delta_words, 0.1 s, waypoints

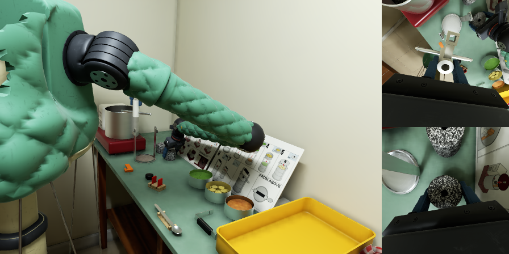R -80 573 1442, -28 91 31, 75 1 66, 68. L -258 273 1352, 0 100 -1, 97 0 -25, 34. Base. Camera 1442, 2 27 96, 100 -7 0

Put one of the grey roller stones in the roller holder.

R up 36 near 11 tipnear 2 cw 8 tipleft 6 close 10 L right 0 tipaway 0 close 10 B500500500
